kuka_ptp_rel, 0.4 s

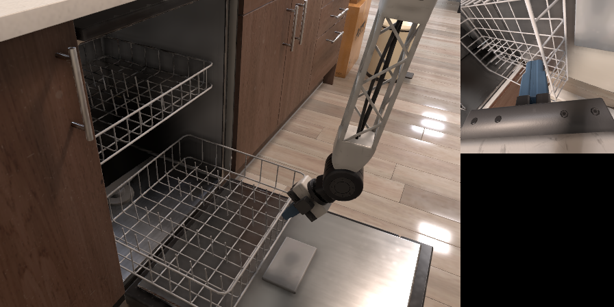R joints -6 48 39 88 -7 -31 -74, 816 97 185, 58 13 -81, -82 8 -57, 0. Camera 599 851 897, 38 -73 -57, -87 -49 3

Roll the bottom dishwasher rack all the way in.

PTP_REL {A1 0.09, A2 4.82, A3 0.56, A4 -4.07, A5 -0.39, A6 -1.14, A7 0.47}
